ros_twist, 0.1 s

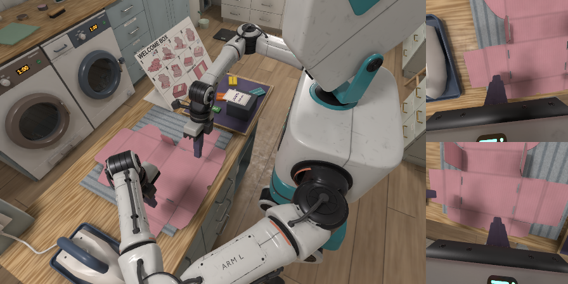R 412 37 90, 2 20 -98, -7 -98 -21, 0. L 472 267 80, 1 -6 -100, -7 -100 6, 0. Base. Camera 159 460 791, 25 -56 -79, -92 -38 -2

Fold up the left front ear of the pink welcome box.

right_twist: {linear: {x: -0.068, y: 0.010, z: -0.189}, angular: {x: 0.00, y: 0.00, z: 0.00}}
right_gripper: {position: 0.000}
left_twist: {linear: {x: -0.184, y: 0.096, z: -0.091}, angular: {x: 0.11, y: -0.05, z: 0.00}}
left_gripper: {position: 0.000}
cmd_vel: {linear: {x: 0.000, y: 0.000}, angular: {z: 0.00}}
